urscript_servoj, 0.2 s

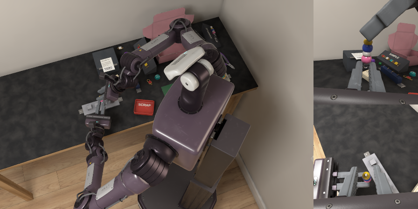R joints 59 40 -74 121 -58 -51 -63, 485 -21 208, 60 29 -74, 44 -90 1, 28. L joints 36 43 -88 89 23 28 -130, 482 -14 142, 42 -91 4, -91 -42 0, 11. Torso joints 859. Base. Camera -70 465 1521, 21 -39 -90, -87 -50 2
servoj([1.0310, 0.6995, -1.2998, 2.1053, -1.0089, -0.8964, -1.0953]) # right
rq_move(190) # right
servoj([0.6254, 0.7520, -1.5399, 1.5603, 0.3996, 0.4929, -2.2691]) # left
rq_move(230) # left
set_torso([0.859])
set_base([0.000, 0.000, 0.0000])

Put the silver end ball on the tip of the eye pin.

servoj([1.0579, 0.7051, -1.2499, 2.1383, -1.1454, -0.8665, -0.9753]) # right
rq_move(255) # left
set_base([0.000, 0.000, 0.0003])
